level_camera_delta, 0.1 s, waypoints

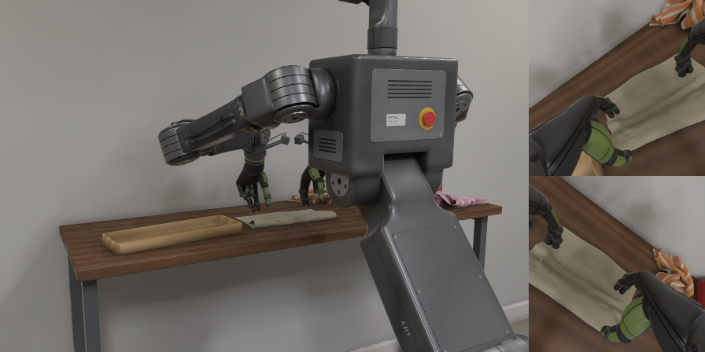R 154 318 1532, 7 93 -35, -44 34 83, 70, tips 15 4 124, 24 89 125, 7 89 125, -10 41 66, -22 39 60. L -10 317 1452, 24 94 -25, 44 -34 -83, 70, tips 15 -4 124, 24 -89 125, 6 -90 125, -10 -40 66, -22 -39 60. Base. Camera 376, 0 16 99, 100 0 0

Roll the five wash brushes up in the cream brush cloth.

R500496485508502510499t500500500i500500500m500499499r500500500l500500500 L509496491513499502501t500500500i500500500m500500500r500500500l500500500 B500500500
